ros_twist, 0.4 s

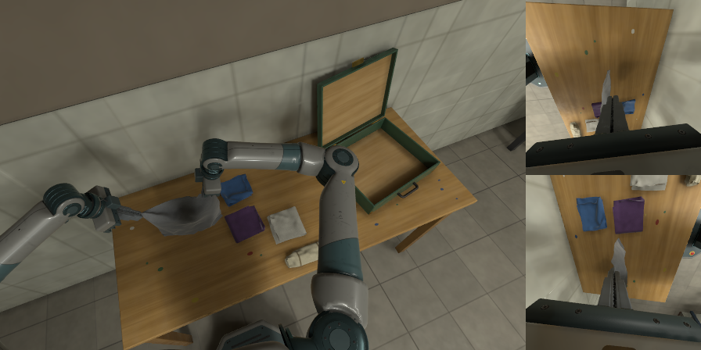R 621 -74 331, 18 27 -95, -98 17 -14, 2. L 624 161 332, 16 -31 -94, 98 15 12, 2. Base. Camera 102 -125 1168, 52 -16 -84, -36 -93 -4

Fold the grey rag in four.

right_twist: {linear: {x: -0.027, y: 0.005, z: -0.005}, angular: {x: 0.01, y: 0.04, z: 0.00}}
right_gripper: {position: 0.003}
left_twist: {linear: {x: -0.027, y: 0.007, z: -0.005}, angular: {x: -0.01, y: 0.03, z: 0.00}}
left_gripper: {position: 0.003}
cmd_vel: {linear: {x: 0.000, y: 0.000}, angular: {z: 0.000}}
